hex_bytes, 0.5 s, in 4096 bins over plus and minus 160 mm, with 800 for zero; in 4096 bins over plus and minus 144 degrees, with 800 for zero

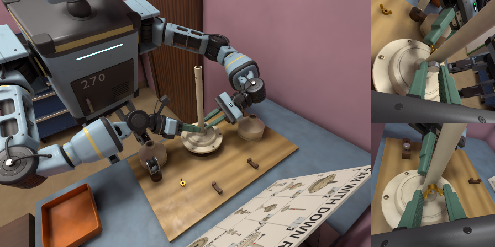R -4 467 500, 87 44 24, 45 -46 -77, 32. L 44 468 525, -85 44 -27, -46 -39 80, 19. Base. Camera 575, -5 66 75, 100 7 0

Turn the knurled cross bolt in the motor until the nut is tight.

800800800800800800FFC80380780D91F805A0EFFF800800800
